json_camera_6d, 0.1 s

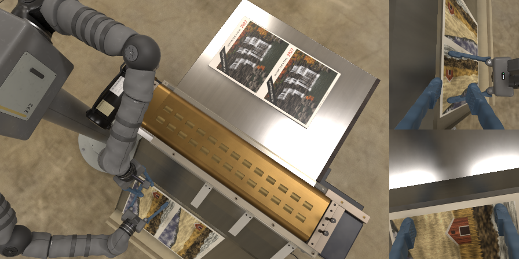R -186 299 1135, 50 -61 61, 82 56 -11, 124. L -196 228 981, 22 53 82, -68 68 -27, 40. Camera 1889, 0 -19 -98
{"right": {"position": [-0.186, 0.299, 1.135], "rotation": [0.277, -0.557, -0.783, 0.818, 0.564, -0.112], "gripper": 0.124}, "left": {"position": [-0.196, 0.228, 0.981], "rotation": [0.700, 0.495, -0.514, -0.679, 0.685, -0.265], "gripper": 0.040}}

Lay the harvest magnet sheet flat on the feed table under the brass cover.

{"right": {"position": [-0.186, 0.299, 1.135], "rotation": [0.277, -0.558, -0.782, 0.818, 0.564, -0.113], "gripper": 0.124}, "left": {"position": [-0.200, 0.243, 1.003], "rotation": [0.776, 0.384, -0.500, -0.582, 0.741, -0.334], "gripper": 0.040}}
